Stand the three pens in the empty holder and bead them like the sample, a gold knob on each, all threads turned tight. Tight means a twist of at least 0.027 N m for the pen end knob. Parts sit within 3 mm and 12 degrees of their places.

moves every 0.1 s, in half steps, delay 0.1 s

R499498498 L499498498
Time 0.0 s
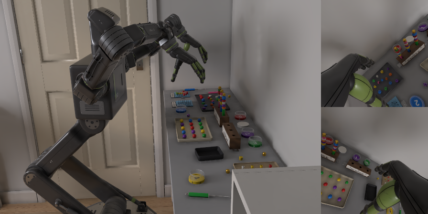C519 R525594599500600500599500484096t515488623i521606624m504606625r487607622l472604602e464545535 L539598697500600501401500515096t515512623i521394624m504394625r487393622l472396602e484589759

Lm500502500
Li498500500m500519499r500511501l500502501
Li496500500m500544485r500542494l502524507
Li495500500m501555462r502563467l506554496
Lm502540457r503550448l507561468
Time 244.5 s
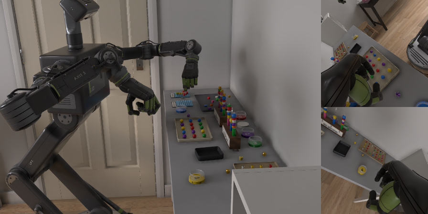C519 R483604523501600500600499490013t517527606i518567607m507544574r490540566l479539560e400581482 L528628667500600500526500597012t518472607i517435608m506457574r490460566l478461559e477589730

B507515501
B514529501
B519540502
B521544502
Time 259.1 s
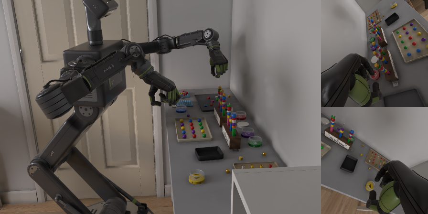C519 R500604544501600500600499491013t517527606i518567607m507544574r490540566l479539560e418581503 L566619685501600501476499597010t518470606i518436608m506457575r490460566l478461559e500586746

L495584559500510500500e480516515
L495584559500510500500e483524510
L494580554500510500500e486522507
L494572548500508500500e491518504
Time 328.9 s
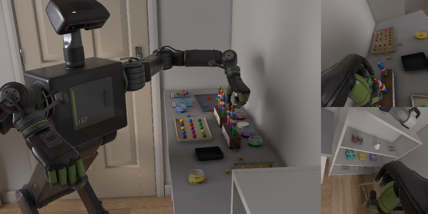C519 R446604418501600500582499442013t517527606i518567607m507544574r490540566l479539560e354581422 L571627597479597485456504590009t518470606i518436607m507456574r490459564l478461559e500582643

L499466498r500501502
L497452495l501500501
L497444489500502498500
L495458472500508498500t500497499i500502499m500500499r500500499l500500499
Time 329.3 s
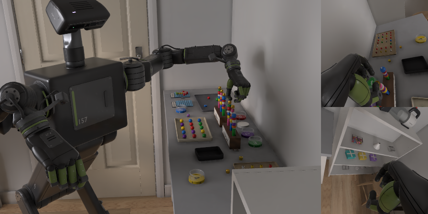C519 R446604418501600500582499442013t517527606i518567607m507544574r490540566l479539560e354581422 L570619596480597485456504590009t518470606i518436607m507456574r490460566l479461559e500582643

L491476456502512499500t500500501i500500501m499500500r500499500l500501500
L488490443503516497500t500497499i500503499m500500499r500499499l500500499
L484498434503518495500t500501501i500500501m500500501r499500500l500500501e518504494
L482512427502520492500e520506493
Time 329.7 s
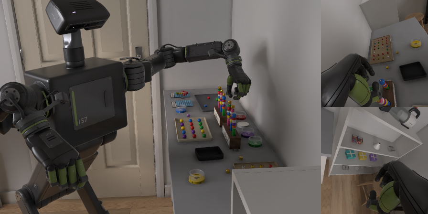C519 R446604418501600500582499442013t517527606i518567607m507544574r490540566l479539560e354581422 L568615587481598489465504594006t518468606i518438607m506457573r490459566l479461559e503581642

L482528425502522492500t500501501e521502491
L481540421502526492500e528500489
L478550416500528492500e536500482
L479554414500528492500e540500479
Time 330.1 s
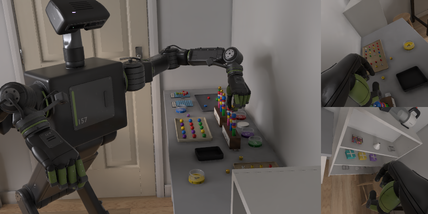C519 R446604418501600500582499442013t517527606i518567607m507544574r490540566l479539560e354582422 L564622570485599494483503599008t518469607i518437608m506457574r490460566l478461560e508581640

L478556416501528490500e546500475
L480556418501528490500e549500469
L478556418501528490500e551502463
L478556418502528490500
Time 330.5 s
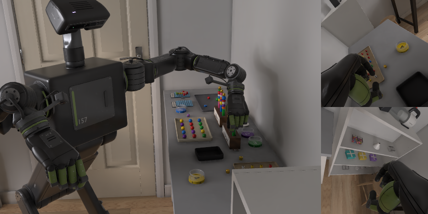C519 R446604418501600500582499442013t517527606i518567607m507544574r490540566l479539560e354581422 L559635551491600497506503600008t518469607i518437608m506457574r490460566l478461560e518581634

L478556418502526490500
L482550427500524492500
L483542438500522492500
L487530455500516494500
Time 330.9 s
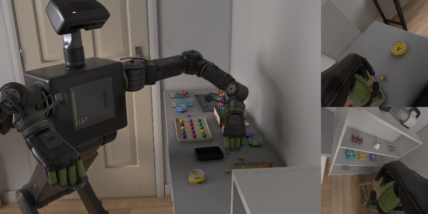C519 R446604418501600500582499442013t517527606i518567607m507544574r490540566l479539560e354582422 L555647534497600500526501597008t518469607i518437608m506457574r490460566l478461560e530583623

L491520471499510496500
L495508486
hold
hold
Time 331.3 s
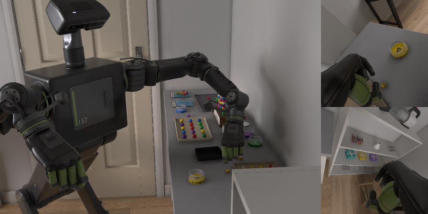C519 R446604417501600500582499442013t517527606i518567607m507544574r490540566l479539560e354582422 L554651529500600500532500595008t518469607i518437608m506457574r490460566l478461560e534584617

hold
hold
hold
L500498502
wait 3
L500508502
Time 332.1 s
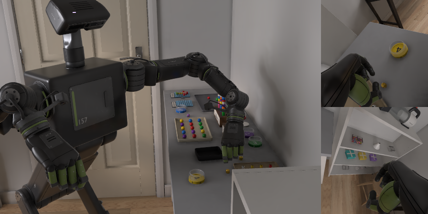C519 R446604418501600500582499442013t517527606i518567607m507544574r490540566l479539560e354582422 L554651529500600500532500595008t518469607i518437608m506457574r490460566l478461560e534584617

L501522504
L502534507
L502540507
L501538504
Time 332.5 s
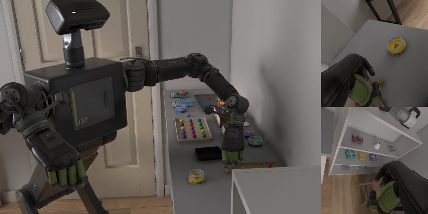C519 R446604418501600500582499442013t517527606i518567607m507544574r490540566l479539560e354582422 L554657530500600500532500595008t518469607i518437608m506457574r490460566l478461560e535585617

L500528502
L500520500
L500514500
hold
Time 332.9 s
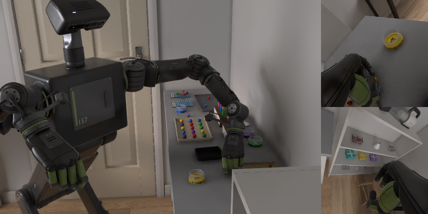C519 R446604418501600500582499442013t517527606i518567607m507544574r490540566l479539560e354582422 L554663530500600500532500595008t518469607i518437608m506457574r490460566l478461560e536587615

L498500501
Lt500495500i501505500
hold
Li500505500
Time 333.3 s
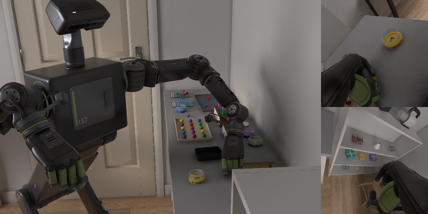C519 R446604418501600500582499442013t517527606i518567607m507544574r490540566l479539560e354582422 L554664530500600500532500595004t518467607i518439608m506457574r490460566l478461560e536587615

Lt500502499i500501499
Lt500500498i500502498m500500498r500500498l501500498
Lm500500497r501500497
Li500502499m500500497l501500497
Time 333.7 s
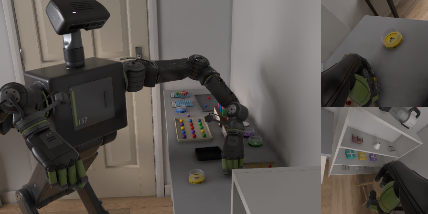C519 R446604418501600500582499442013t517527606i518567607m507544574r490540566l479539560e354582422 L554664530500600500532500595003t517467606i518441608m506456573r490460565l479461559e536587615

Lm500500497r500500497
Lt500499500m500500497r500499498l500499498
hold
Lr500499499l500499499
